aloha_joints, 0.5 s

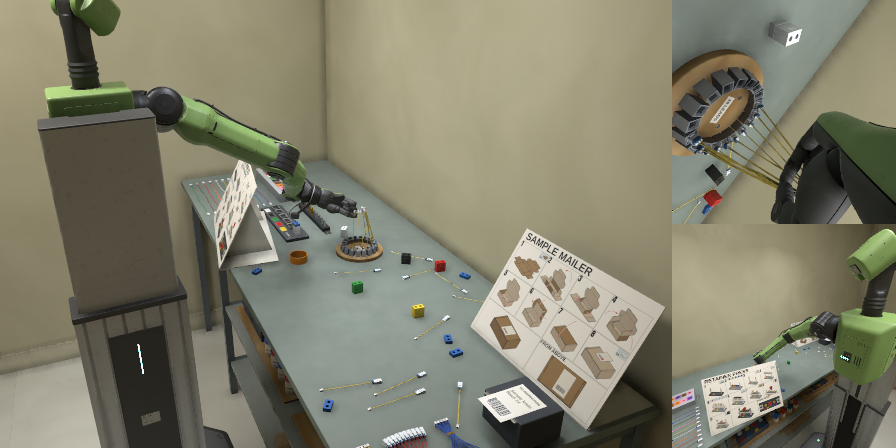R joints -26 60 69 -78 24, 112 -747 138, -85 -48 -21, 53 -78 -34, 0, tips 17 39 106, 19 51 108, 7 43 70, -10 41 62. Torso joints 820. Base. Camera -1484 89 913, 82 -39 -41, -44 -90 -1
[-0.451, 1.050, 1.198, -1.363, 0.411, 0.00, 0.017, 0.039, 0.106, 0.019, 0.051, 0.108, 0.007, 0.043, 0.070, -0.010, 0.041, 0.062, 0.820, 0.000, 0.000, 0.000]

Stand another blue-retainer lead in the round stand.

[-0.450, 1.049, 1.198, -1.364, 0.411, 0.09, 0.017, 0.029, 0.107, 0.017, 0.065, 0.108, 0.007, 0.043, 0.074, -0.010, 0.040, 0.065, 0.820, 0.000, 0.000, 0.000]
